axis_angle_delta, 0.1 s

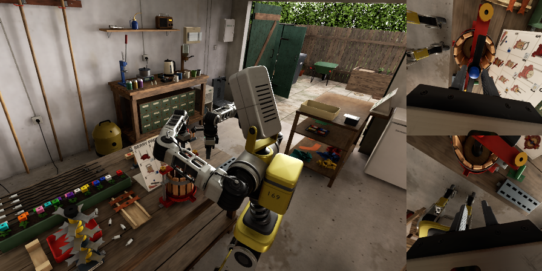R 320 -84 1098, 2 1 -100, 56 -83 0, 34. L 473 -40 1084, 0 0 -100, 98 -20 0, 34. Base. Camera -132 730 1743, 45 -74 -50, -84 -54 6

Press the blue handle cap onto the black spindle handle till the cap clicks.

left position: 0.0 0.0 1.3
base: 0.0 0.0 0.0
